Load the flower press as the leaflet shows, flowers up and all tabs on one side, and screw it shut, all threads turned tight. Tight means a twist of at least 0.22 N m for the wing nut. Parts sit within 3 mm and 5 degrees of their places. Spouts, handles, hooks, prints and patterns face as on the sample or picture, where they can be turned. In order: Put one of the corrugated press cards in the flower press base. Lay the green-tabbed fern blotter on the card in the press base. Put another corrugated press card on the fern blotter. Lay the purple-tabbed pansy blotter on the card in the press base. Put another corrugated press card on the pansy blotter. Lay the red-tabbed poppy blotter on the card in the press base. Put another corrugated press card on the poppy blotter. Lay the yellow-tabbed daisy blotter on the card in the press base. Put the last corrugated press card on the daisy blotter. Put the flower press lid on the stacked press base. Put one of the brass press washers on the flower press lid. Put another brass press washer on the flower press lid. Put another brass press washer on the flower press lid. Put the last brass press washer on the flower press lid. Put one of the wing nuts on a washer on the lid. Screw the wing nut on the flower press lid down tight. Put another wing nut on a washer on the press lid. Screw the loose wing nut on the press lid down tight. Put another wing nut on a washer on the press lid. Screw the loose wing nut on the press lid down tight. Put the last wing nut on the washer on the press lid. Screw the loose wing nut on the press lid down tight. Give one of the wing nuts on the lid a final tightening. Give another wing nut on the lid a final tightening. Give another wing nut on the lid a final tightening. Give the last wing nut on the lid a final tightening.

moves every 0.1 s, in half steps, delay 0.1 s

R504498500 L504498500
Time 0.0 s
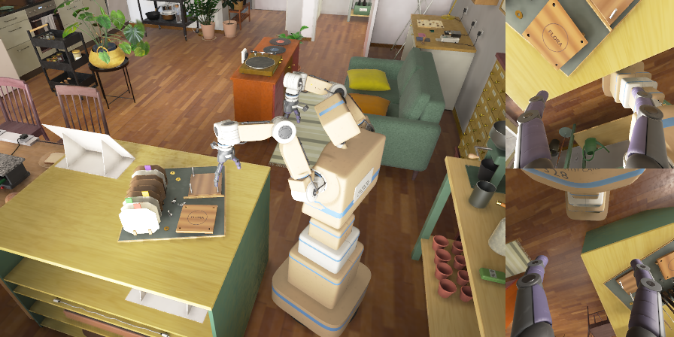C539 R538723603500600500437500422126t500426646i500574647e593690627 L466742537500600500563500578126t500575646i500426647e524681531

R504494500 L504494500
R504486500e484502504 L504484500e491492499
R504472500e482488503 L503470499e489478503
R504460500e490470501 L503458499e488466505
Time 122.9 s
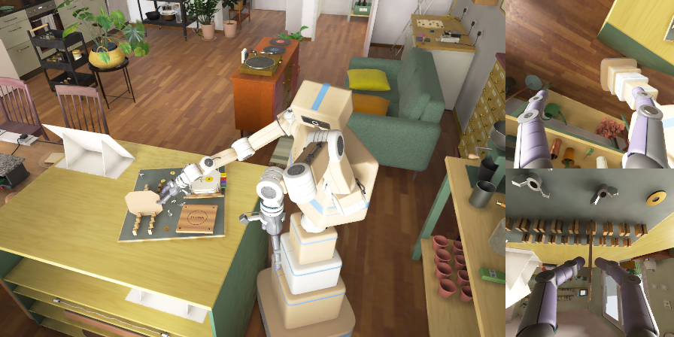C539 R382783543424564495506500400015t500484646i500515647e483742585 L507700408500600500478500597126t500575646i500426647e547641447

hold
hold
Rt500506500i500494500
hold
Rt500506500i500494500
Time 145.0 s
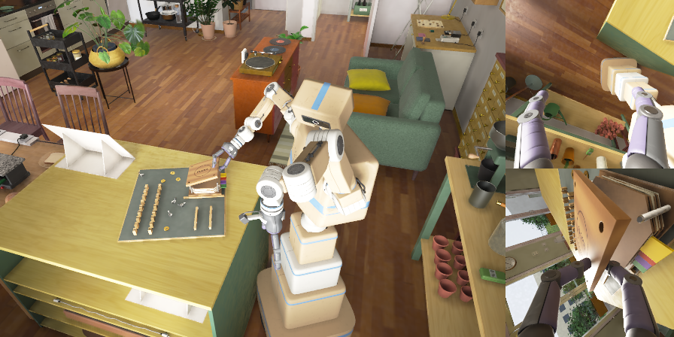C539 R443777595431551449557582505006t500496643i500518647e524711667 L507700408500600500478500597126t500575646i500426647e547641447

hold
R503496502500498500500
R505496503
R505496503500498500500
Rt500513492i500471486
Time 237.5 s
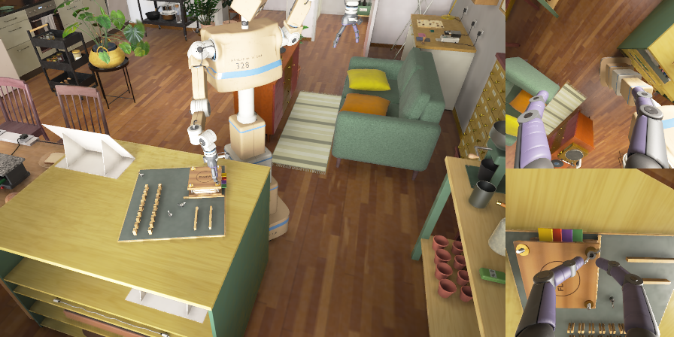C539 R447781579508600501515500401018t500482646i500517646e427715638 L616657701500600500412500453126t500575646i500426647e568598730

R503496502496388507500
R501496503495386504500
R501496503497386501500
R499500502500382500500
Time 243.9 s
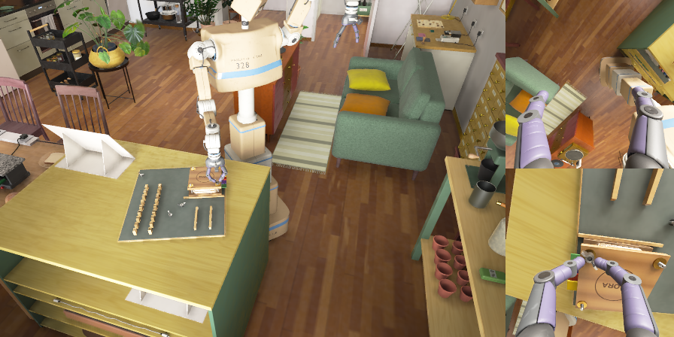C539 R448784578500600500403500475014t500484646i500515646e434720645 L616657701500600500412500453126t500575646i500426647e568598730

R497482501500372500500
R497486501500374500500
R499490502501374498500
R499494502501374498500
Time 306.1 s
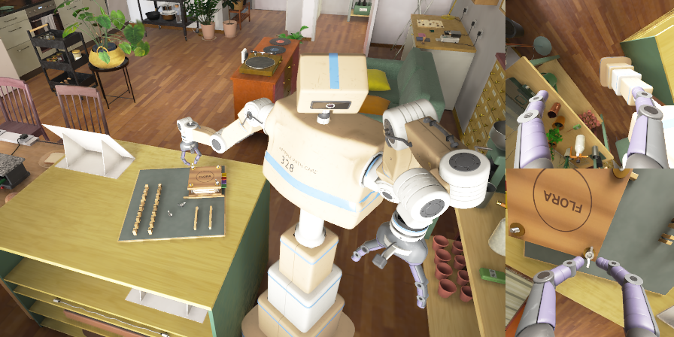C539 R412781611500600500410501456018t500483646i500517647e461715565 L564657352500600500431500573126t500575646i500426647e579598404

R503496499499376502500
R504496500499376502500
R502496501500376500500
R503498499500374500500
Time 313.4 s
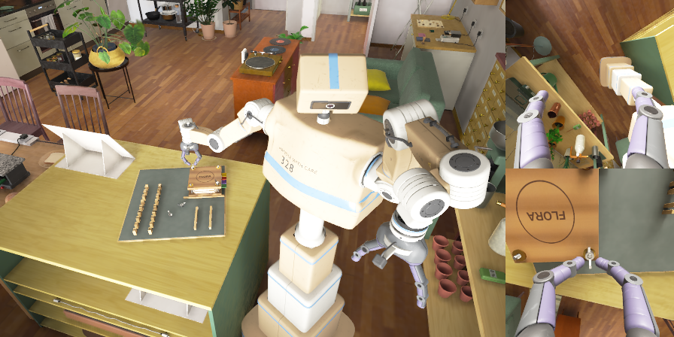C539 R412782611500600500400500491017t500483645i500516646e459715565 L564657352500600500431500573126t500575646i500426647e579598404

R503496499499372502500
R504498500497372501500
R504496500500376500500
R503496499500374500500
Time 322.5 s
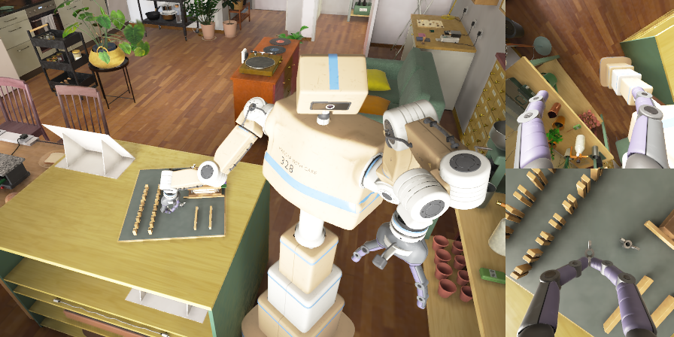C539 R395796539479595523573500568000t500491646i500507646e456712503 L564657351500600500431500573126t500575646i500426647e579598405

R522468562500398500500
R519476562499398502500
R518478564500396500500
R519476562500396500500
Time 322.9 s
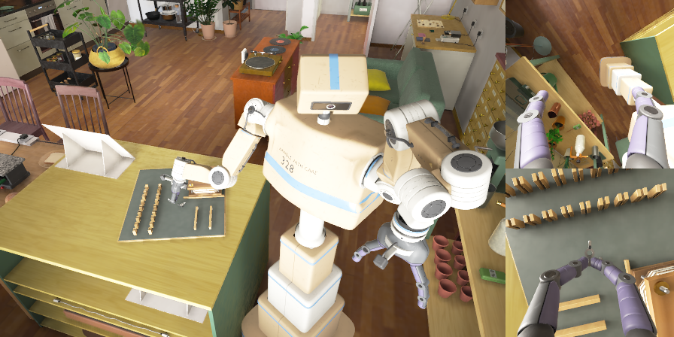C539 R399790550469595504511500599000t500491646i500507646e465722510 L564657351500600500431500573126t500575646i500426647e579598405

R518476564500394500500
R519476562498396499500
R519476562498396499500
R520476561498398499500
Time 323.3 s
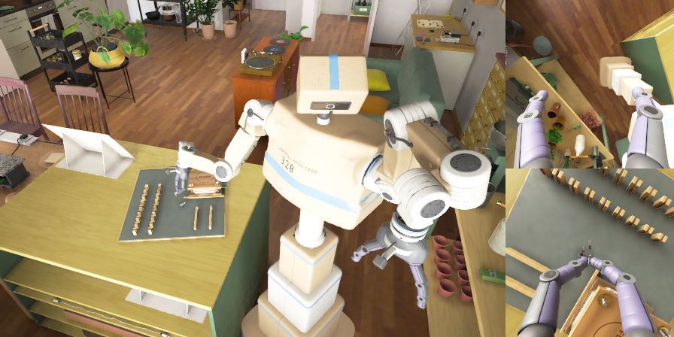C539 R402785562475595482441500581000t500491646i500507646e467728530 L564657351500600500431500573126t500575646i500426647e580598404

R518474559498396499500
R518474559498396499500
R517474558499398502500
R515478550499412502500
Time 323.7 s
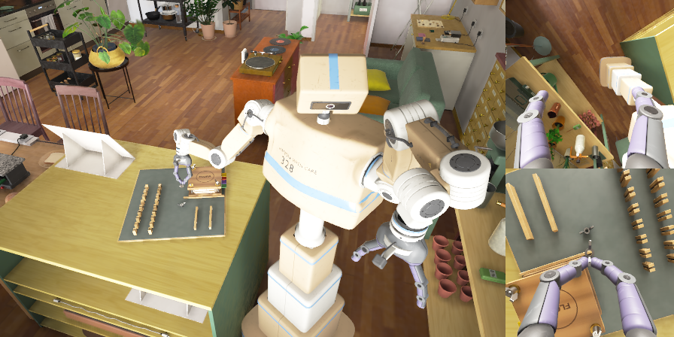C539 R406781574495595470402501521000t500491646i500507646e461723547 L564657352500600500431500573126t500575646i500426647e579598404

R513480538500430500500
R511486525500456500500
R507492511500480500500
hold
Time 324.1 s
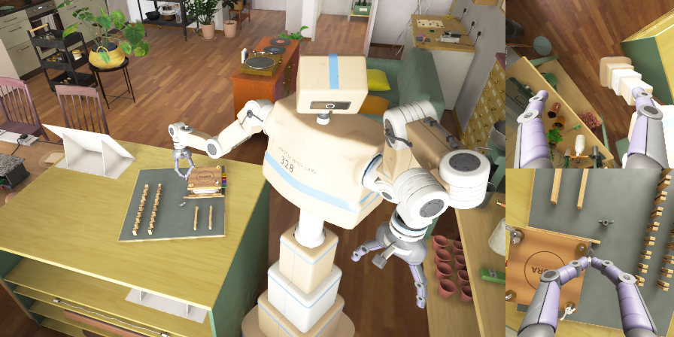C539 R408778581508595470403501477000t500491646i500507646e457717557 L564657352500600500431500573126t500575646i500426647e579598404

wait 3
R503496499
R502496497
hold
hold
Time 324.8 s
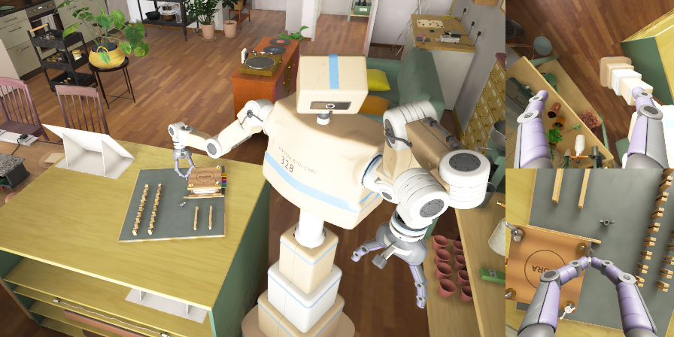C539 R408778581508595470403501477000t500491646i500507646e457717557 L564657352500600500431500573126t500575646i500426647e579598404

hold
R516506500498500503500
R526516499498500508500
R529522498
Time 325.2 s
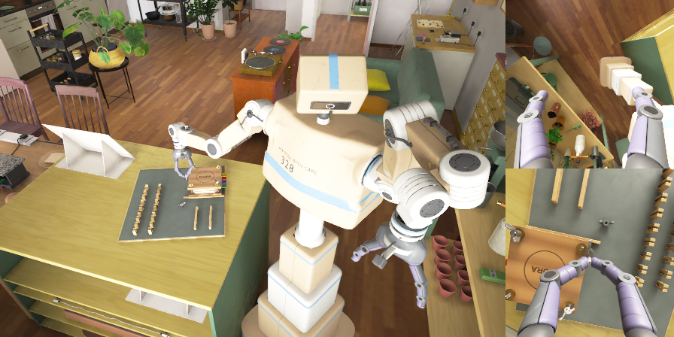C539 R409779581507595470403500477000t500491646i500507646e458717556 L564657352500600500431500573126t500575646i500426647e579598404

R522520499498500503500
R512512500
hold
hold
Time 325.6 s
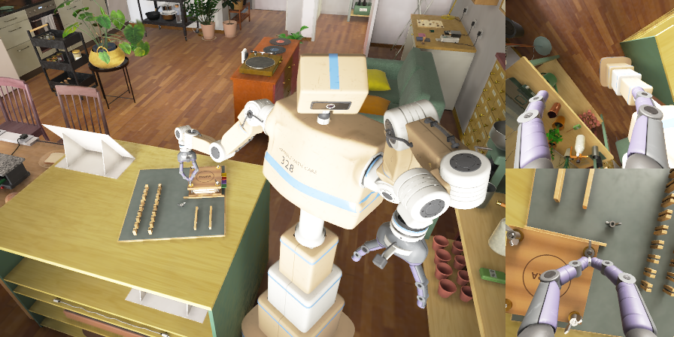C539 R413783580504595468403496477000t500491646i500507646e461721555 L564657352500600500431500573126t500575646i500426647e579598404

hold
hold
R503500499
R503504499
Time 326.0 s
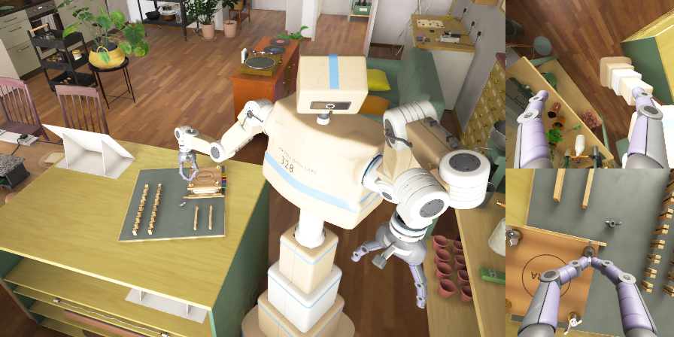C539 R413783580504595468403497477000t500491646i500507646e461721555 L564657352500600500431500573126t500575646i500426647e579598404

R503504499
R503504499
R503506499
R504506500
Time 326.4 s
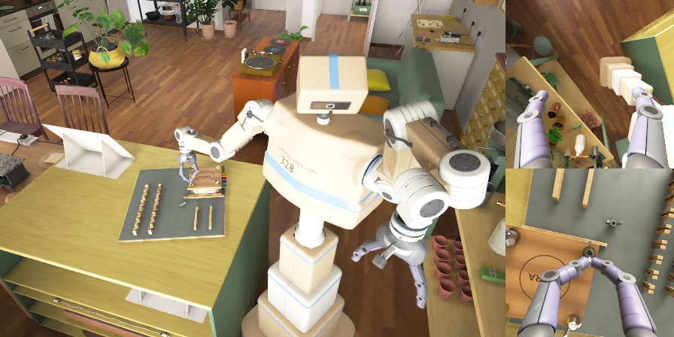C539 R413785580504595468403497477000t500491646i500507646e461721555 L564657352500600500431500573126t500575646i500426647e579598404

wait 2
R503498499
hold
Rt500506497i500492497
Rt500502499i500497499
Rt500499500i500501500
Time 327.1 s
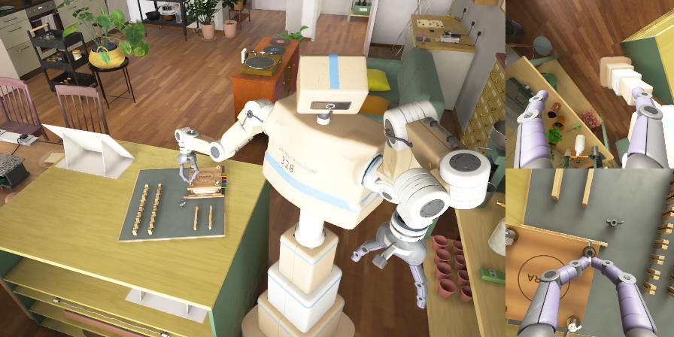C539 R413786580504595468403497477000t500491645i500508646e461720555 L564657352500600500431500573126t500575646i500426647e579598404

Rt500497500i500503500
Rt500495500i500505500
Rt500491500i500509500
Rt500494500i500507500
hold
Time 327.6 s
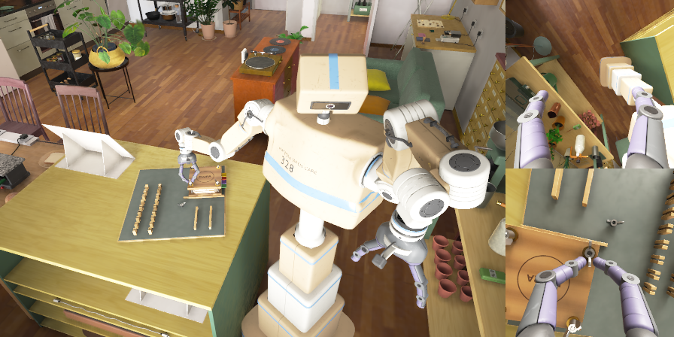C539 R413786580504595468403497477013t500484646i500514646e461720555 L564657352500600500431500573126t500575646i500426647e579598404

hold
hold
hold
R503488499503500502500
R504478498508496502500
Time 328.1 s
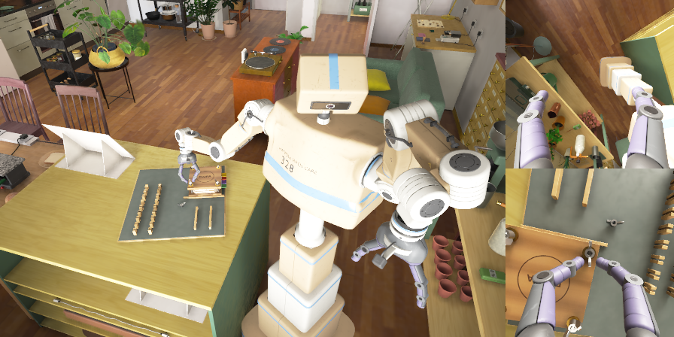C539 R413786580504595468403497477018t500483645i500517646e461720555 L564657352500600500431500573126t500575646i500426647e579598404

R504472493512476503500
R503474490516452505500
R503482490518430508500
R504488489517412510500
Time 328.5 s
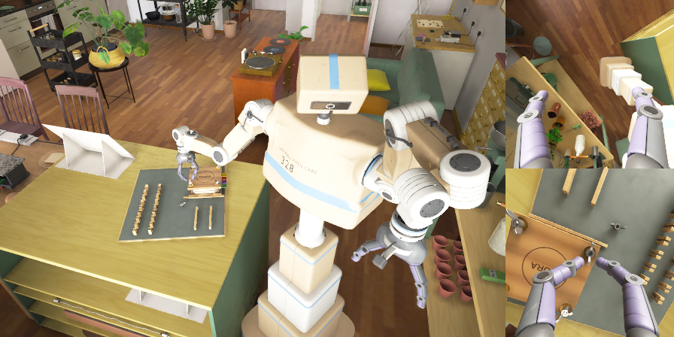C539 R413781579507598479411497455018t500483645i500517646e463723552 L564657351500600500431500573126t500575646i500426647e579598404

R504492489515400514500
R506496490514392515500
R507498492510388515500
R507496492505390515500
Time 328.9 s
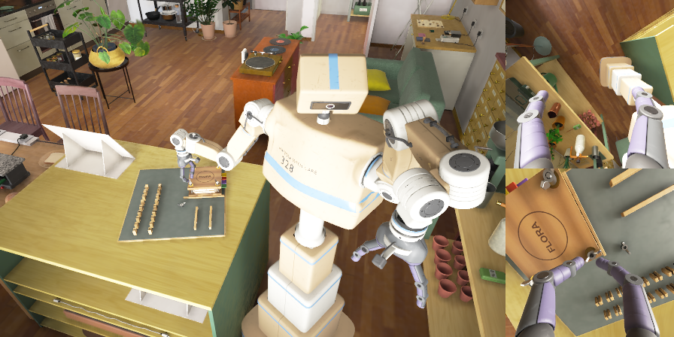C539 R413781578506600496463499407018t500483645i500517646e469727549 L564657352500600500431500573126t500575646i500426647e579598404

R505496496500386512500
R504498498498390508500
R503498499498386503500
R503500499499382502500
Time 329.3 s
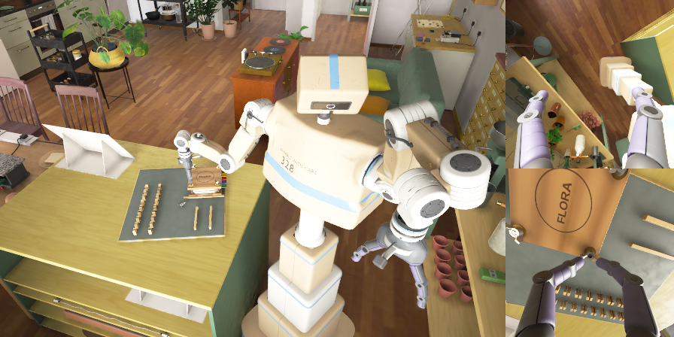C539 R414781577500600499542499409018t500483645i500517646e471729546 L564657351500600500431500573126t500575646i500426647e579598404

R502510501500382500500
R502520501500396500500
R504522500500474500500
R503518499499564502500
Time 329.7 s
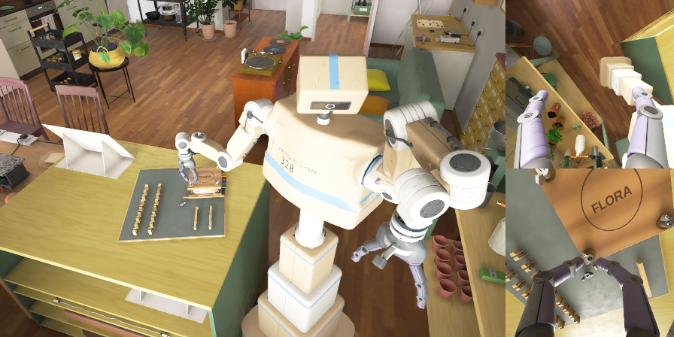C539 R414784577501600500592499461018t500483645i500517646e469728548 L564657351500600500431500573126t500575646i500426647e579598404

R503508499500616500500
R503500499500626500500
R503498499502628501500
R502498501502624501500t500502500i500497499
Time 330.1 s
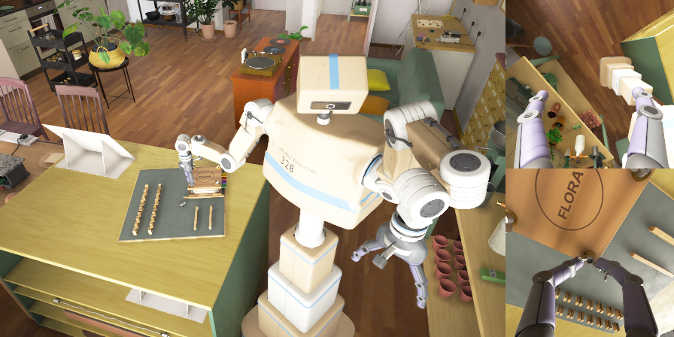C539 R413786576500600499538499408019t500482646i500517646e472729548 L564657352500600500431500573126t500575646i500426647e579598404

R504498500500626500500t500505498i500492497
R503498499500624500500t500506498i500489496
R502498501500626500500i500491497
R502496501500626500500i500495499
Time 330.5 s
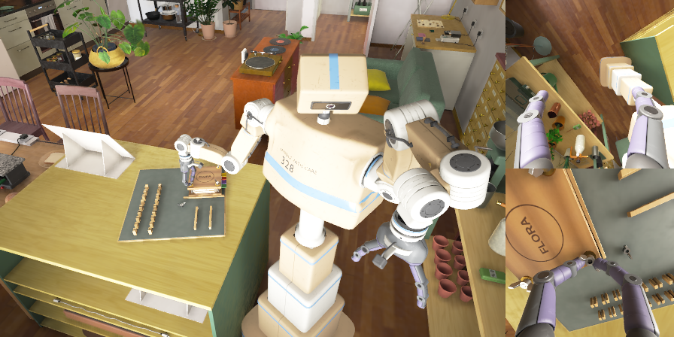C539 R414786576500600499452500412012t500485645i500514645e474730547 L564657351500600500431500573126t500575646i500426647e579598404

R503496502500628500500t500502499i500496499
R503496502502628501500t500501500i500498500
R502498501502628501500t500500501i500499500
R502498501500626500500t500499501i500500501
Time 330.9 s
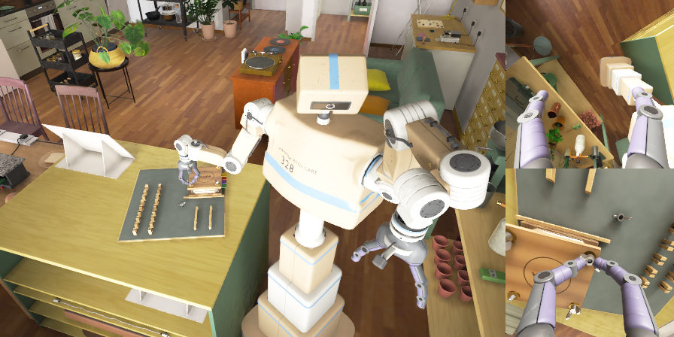C539 R414786576499600500401499483013t500485645i500514646e475730547 L564657351500600500431500573126t500575646i500426647e579598404

R502498501500626500500i500501500
R503498499500618500500t500499500e484490507
R503498502500576500500i500501500
hold
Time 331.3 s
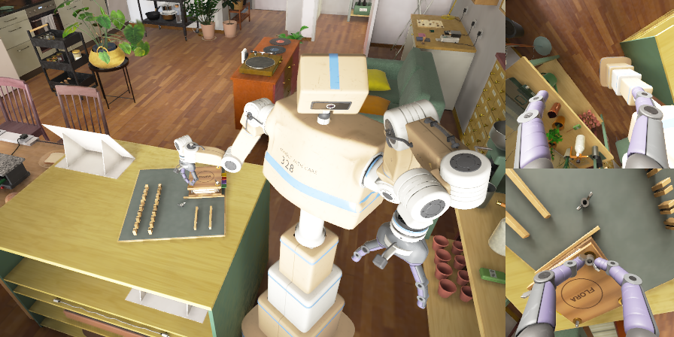C539 R414786576500600501422499563015t500484646i500515646e473729549 L564657351500600500431500573126t500575646i500426647e579598404

R503498499i500501500
hold
R503496499500492500500
R502488501500450500500
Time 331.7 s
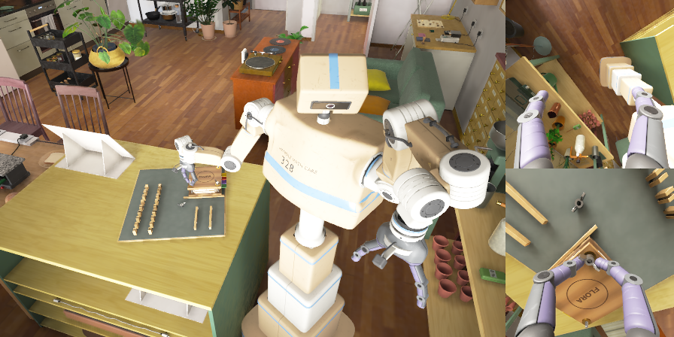C539 R414786577500600501425500567016t500483646i500516646e472729549 L564657352500600500431500573126t500575646i500426647e579598405

R502480501500404500500i500499500
R503476502500380500500t500499501i500501501
R504478500500376500500
R503482499499372502500t500499500
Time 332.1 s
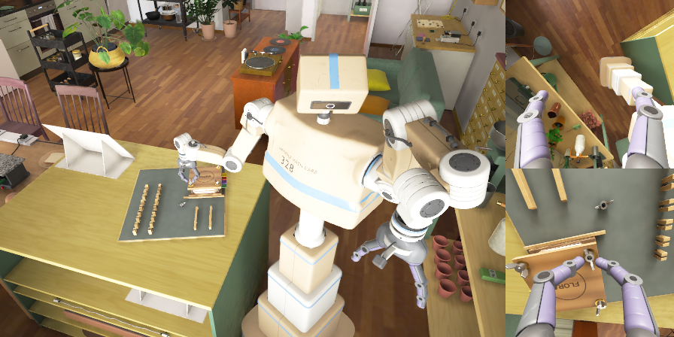C539 R414783577500600501400500506017t500483646i500516646e474729549 L564657352500600500431500573126t500575646i500426647e579598404

R503486499498374499500
R503492499500374500500
R502494501500376500500
R502496501500374500500
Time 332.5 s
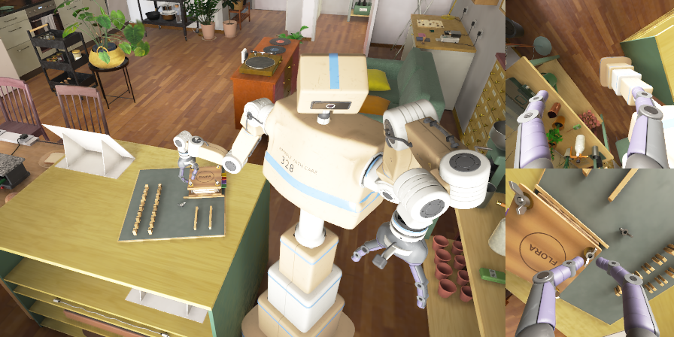C539 R414781576500600500433500426018t500482646i500517647e475730548 L564657351500600500431500573126t500575646i500426647e579598404

R502496501500374500500
R502498501500372500500
R502498501500374500500
R502496501500374500500
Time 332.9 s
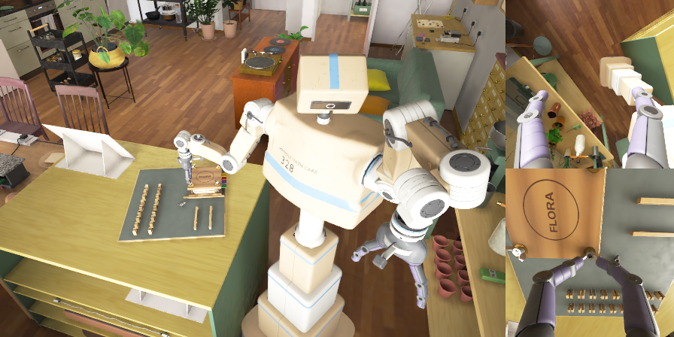C539 R414781577500600500516500401019t500482646i500517647e473729546 L564657351500600500431500573126t500575646i500426647e579598404

R503498499500374500500
R503510499498374499500
R504520500498390499500
R502522501499472502500
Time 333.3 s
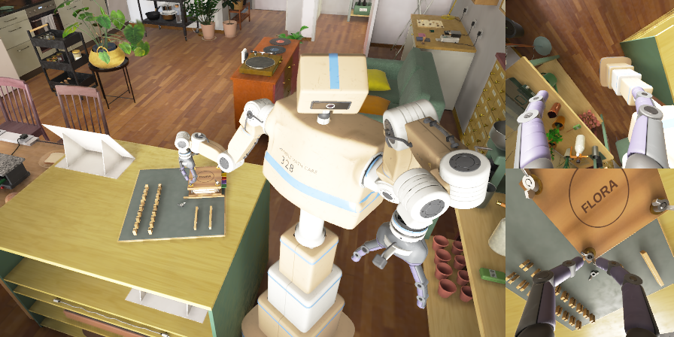C539 R414783576501600500586499450019t500482646i500517647e470728546 L564657351500600500431500573126t500575646i500426647e579598404

R502518501499564502500
R504510500500616500500
R503502499500624500500
R503498499502628501500
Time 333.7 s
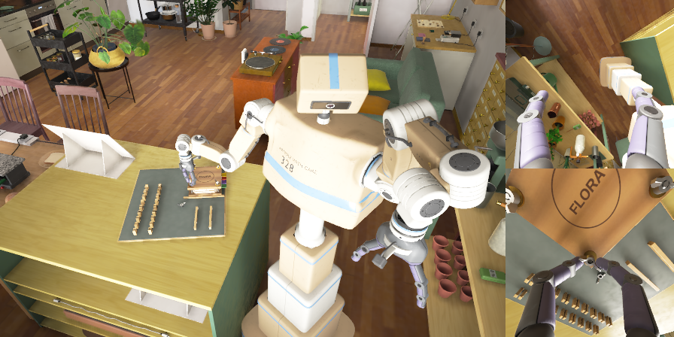C539 R414786577501600499558499418019t500482646i500517647e472729548 L564657352500600500431500573126t500575646i500426647e579598404

R503498499502626501500
R503498499500628500500t500501500
R502498501500628500500i500499499
R502496501500624500500
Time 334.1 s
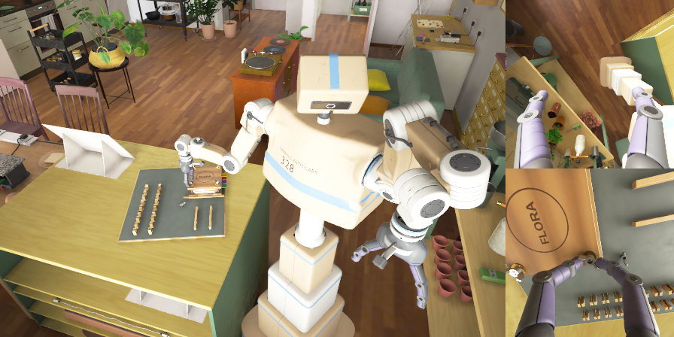C539 R414786576500600499471499404019t500482646i500517647e474730547 L564657351500600500431500573126t500575646i500426647e579598404

R502496501500624500500
R502498501500626500500t500501500
R502498501500626500500
R502496501500628500500
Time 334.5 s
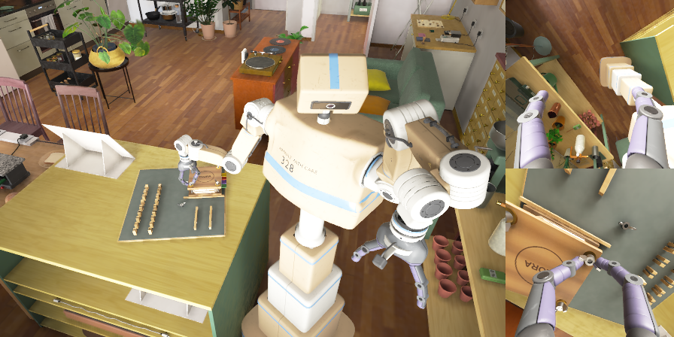C539 R414786576500600500408500461019t500482646i500517646e475730547 L564657351500600500431500573126t500575646i500426647e579598404

R502496501500628500500
R502498501500626500500i500499500e483490509
R502496501500612500500t500502500
R502488501500528500500
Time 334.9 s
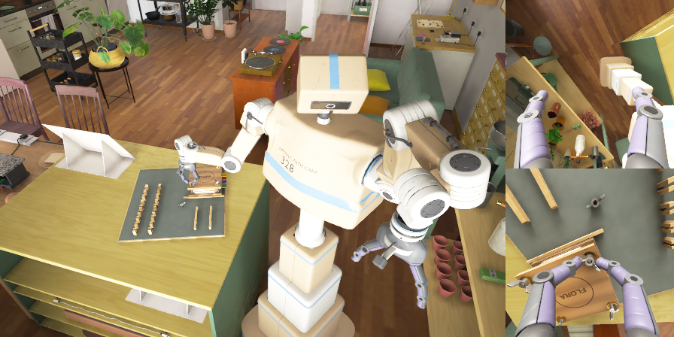C539 R413786577499600500412500547019t500482646i500517646e473729548 L564657351500600500431500573126t500575646i500426647e579598404

R503480499500436500500
R504476500500386500500t500502499
R504478500500374500500t500500499
R503482502500372500500t500499500i500501500
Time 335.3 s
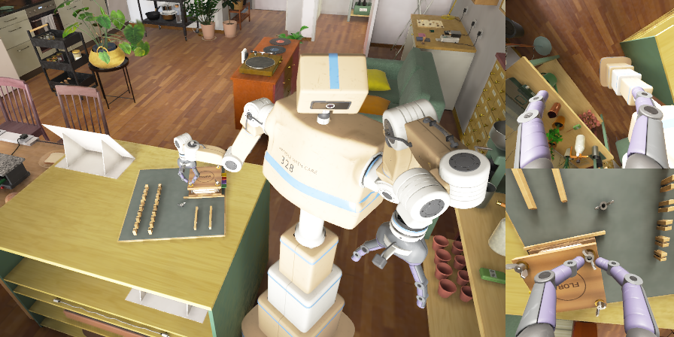C539 R414783577500600500400500507016t500484646i500516646e474729549 L564657352500600500431500573126t500575646i500426647e579598405

R502486501500374500500
R503492499500374500500
R503496499500376500500
R503496499499374502500
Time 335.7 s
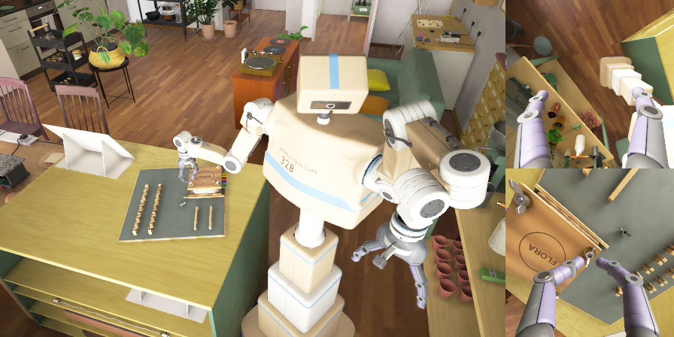C539 R414781577500600500433500426018t500483646i500517646e475730548 L564657351500600500431500573126t500575646i500426647e579598404

R502496501499374502500
R502498501500374500500
R502498501500376500500
R502496501500376500500
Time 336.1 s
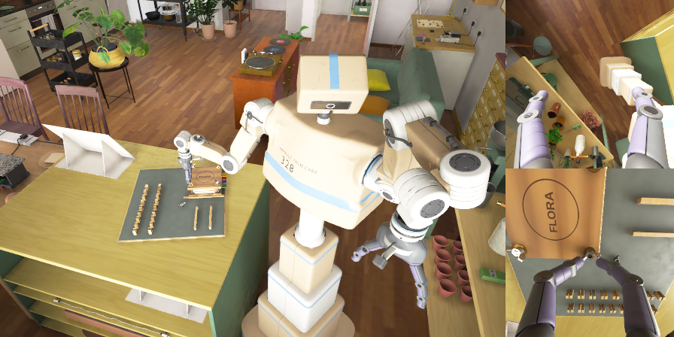C539 R414781576500600500516500401018t500483646i500517646e473730546 L564657351500600500431500573126t500575646i500426647e579598404

R502498501500372500500
R503510499500374500500
R504520500500382500500
R504514500500424500500
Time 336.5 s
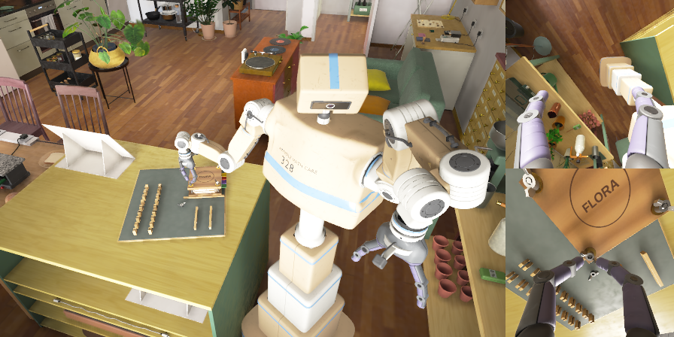C539 R413783576501600500587499451018t500483646i500517646e471728546 L564657351500600500431500573126t500575646i500426647e579598404

hold
hold
hold
R502506501499550502500
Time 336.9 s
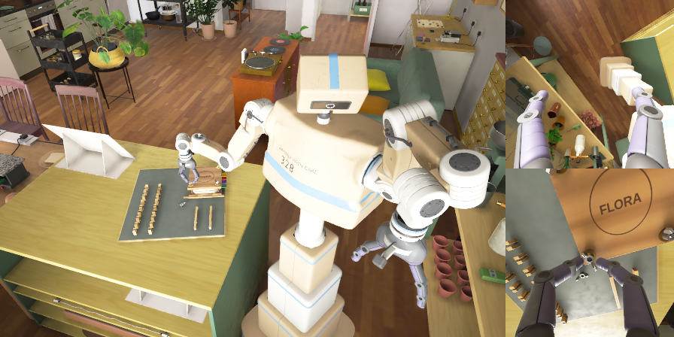C539 R414784577501600500596499472018t500483646i500517646e470728548 L564657352500600500431500573126t500575646i500426647e579598404

R502512501500600500500
R503508499500622500500
R503502499500626500500
R504498500500626500500i500499500
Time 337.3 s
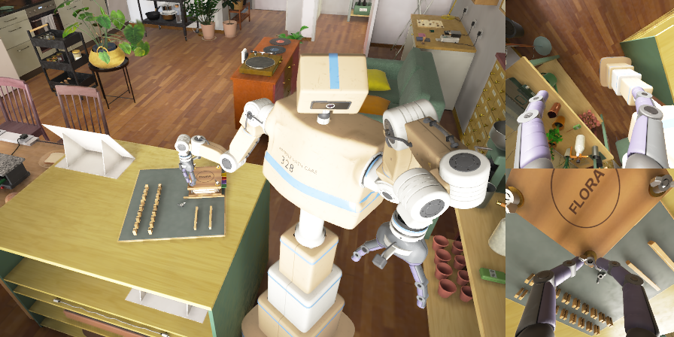C539 R413786577500600499558499419019t500482646i500518646e472729548 L564657352500600500431500573126t500575646i500426647e579598404

R504498500500628500500
R503498499502624501500
R502498501502624501500
R502498501500628500500i500499500
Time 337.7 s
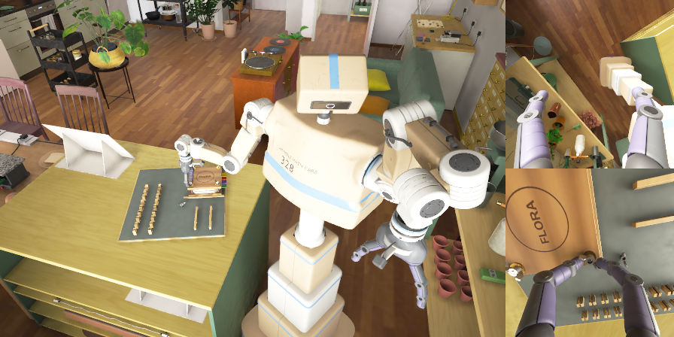C539 R414786576500600500473500404019t500482646i500518647e474730547 L564657351500600500431500573126t500575646i500426647e579598404

R502498501500626500500t500501499
R502498501500624500500
R502498501500626500500i500498500
R502498501500628500500
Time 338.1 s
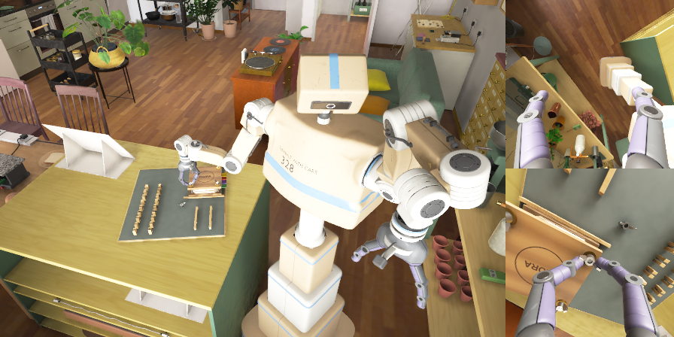C539 R414787576499600500408499461019t500482646i500517647e475730547 L564657351500600500431500573126t500575646i500426647e579598404

R502498501500628500500
R502498501500626500500
R502496501500610500500
R502488501500528500500
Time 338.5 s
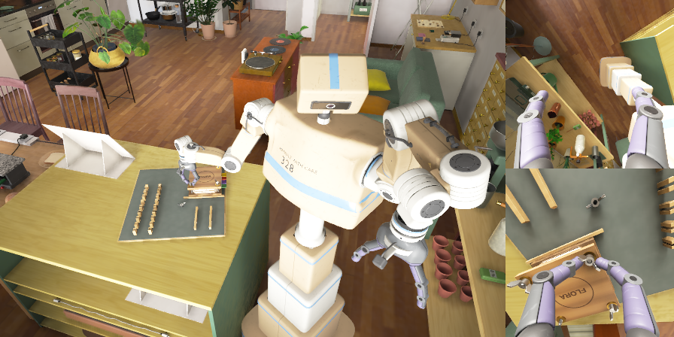C539 R413787577500600500412499547018t500482646i500517647e473729548 L564657351500600500431500573126t500575646i500426647e579598404

R503480499500436500500
R504476500500386500500
R504478500500374500500i500501500
R503482499500374500500
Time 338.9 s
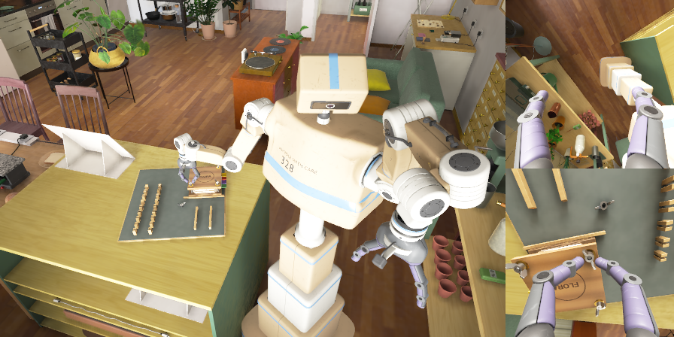C539 R414783577500600500400500507017t500483646i500516647e474729549 L564657352500600500431500573126t500575646i500426647e579598405

R502486501500374500500t500500501
R502492501500374500500
R502496501498374499500
R503496499498374499500
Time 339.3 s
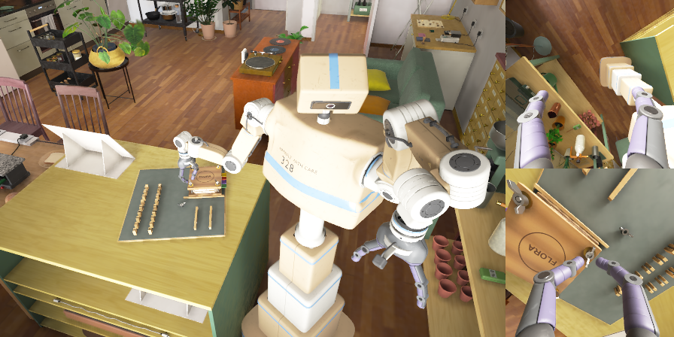C539 R413781577500600500433500426018t500483646i500517647e475730548 L564657351500600500431500573126t500575646i500426647e579598404

R503496499500374500500
R504496500499372502500
R502496501499374502500
R502496501500376500500e493498500
